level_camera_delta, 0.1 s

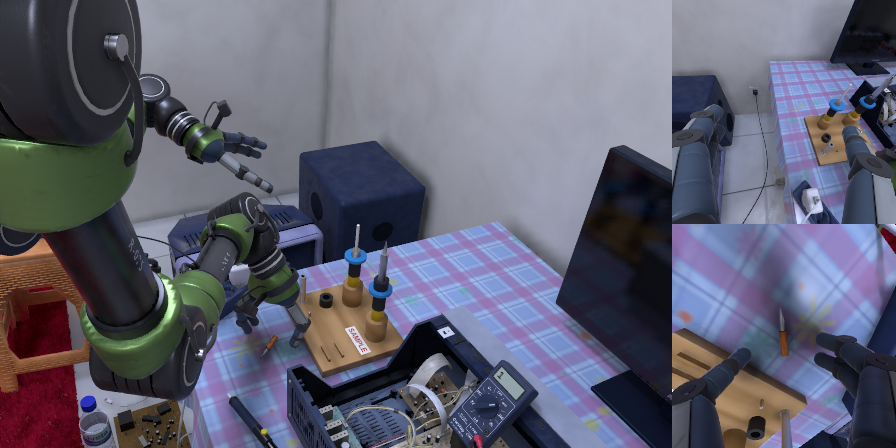R -80 764 753, -5 100 1, -93 -6 37, 69, tips 0 -45 145, 12 42 144, -12 40 143. L -117 550 977, 85 50 18, 21 0 -98, 126, tips 0 75 146, 12 -74 147, -12 -74 146. Base. Camera 800, 3 57 82, 100 -5 0

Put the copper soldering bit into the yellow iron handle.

R500500500500500500478t500513485i500488487m500489488 L500500500t500500500i500500500m500500500 B500500500
